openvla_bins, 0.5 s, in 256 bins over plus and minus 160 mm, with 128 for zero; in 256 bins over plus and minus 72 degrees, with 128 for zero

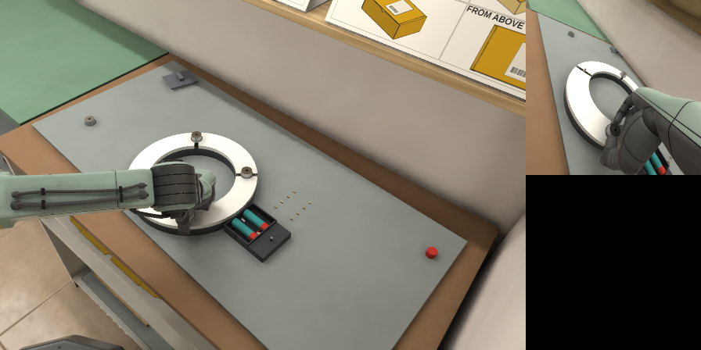R -154 87 883, -4 69 72, 10 -72 69, 15, tips 23 32 129, 23 80 130, 8 53 89, -14 48 79. Base. Camera 1510, 5 -69 -72

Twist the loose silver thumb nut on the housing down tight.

127 127 129 132 82 80 33 128 128 128 128 128 128 128 128 128 128 128 128 128 128 128
